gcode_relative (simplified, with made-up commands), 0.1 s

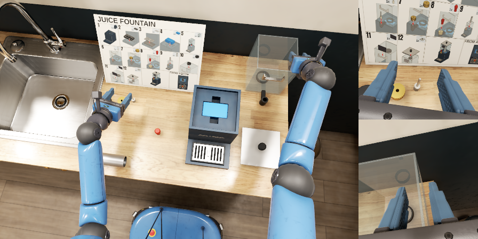R 855 -382 202, 77 0 -64, 0 -100 0, 34. L 648 263 139, 85 -15 -50, -17 -99 0, 64. Base. Camera 299 -33 992, 31 6 -95, 13 -99 -2

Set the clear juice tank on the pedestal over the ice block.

T1 G91 G1 X1.1 Y-0.1 Z-6.2
